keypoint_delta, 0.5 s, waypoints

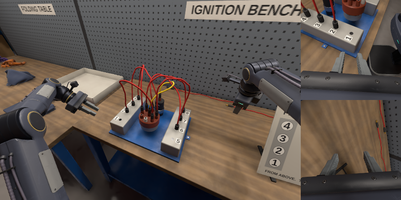R 406 357 435, 30 89 34, 61 -46 64, 61. L -293 439 488, 77 64 -4, -5 0 -100, 28. Base. Camera 1433, 0 60 80, 100 0 0

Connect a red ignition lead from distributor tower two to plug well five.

R500500500 L501500500499500500499500500 B512466552
